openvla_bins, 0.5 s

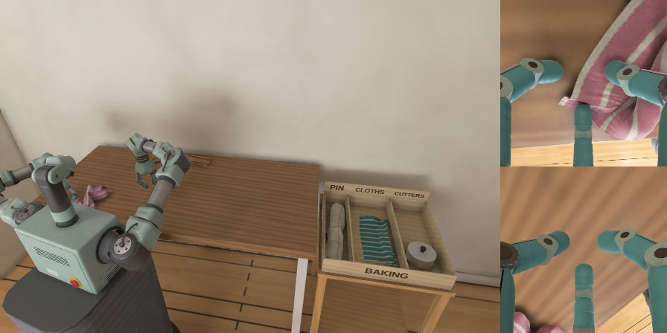R -475 86 1536, 8 79 61, -13 61 -78, 29, tips 0 -23 146, 19 11 147, -19 11 147. L -925 179 1600, 2 83 55, 98 -13 16, 45, tips 0 30 146, 26 -15 146, -27 -16 146. Base. Camera 1880, -2 -83 -55

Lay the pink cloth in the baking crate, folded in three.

128 128 128 128 128 128 52 128 128 128 128 128 128 128 128 128 130 129 127 128 128 128 55 128 122 128 124 130 128 131 129 128 128 128 128
